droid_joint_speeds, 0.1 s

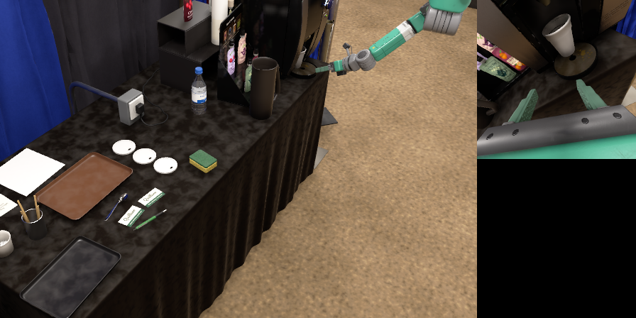R joints 82 76 -138 106 -33 -38 -46, 472 -188 90, 86 -3 -51, -20 -94 -28, 76. Torso joints 236. Base. Camera -193 1839 1279, 36 -67 -65, -86 -51 4

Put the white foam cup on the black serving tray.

[0.33, -0.32, 0.20, -0.52, -1.45, 0.40, 0.21, 0.31, -0.007, 0.000, 0.000, 0.00]
